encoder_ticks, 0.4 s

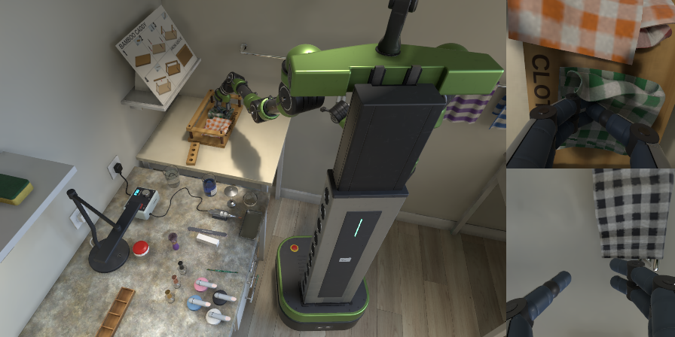R joints -47 -6 127 -38 -95 50, 502 -52 245, 96 -26 -11, 11 -3 99, 45, tips 0 -32 145, 12 31 147, -12 30 147. L joints 22 42 46 -37 -64 -118, 675 537 49, 1 5 -100, 27 96 5, 0, tips 0 4 143, 12 -2 146, -12 -2 145. Torso joints 632. Base. Camera -855 403 1219, 68 -2 -73, -2 -100 0
1518,1975,3494,1616,966,2612,45,0,-32,145,12,31,147,-12,30,147,2304,2523,2574,1628,1324,702,0,0,4,143,12,-2,146,-12,-2,145,632,0,0,2048

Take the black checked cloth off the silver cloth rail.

1518,1976,3494,1616,966,2611,46,0,-31,145,12,30,147,-12,31,147,2323,2464,2682,1649,1295,653,0,0,-7,138,12,9,141,-12,7,141,632,0,0,2048
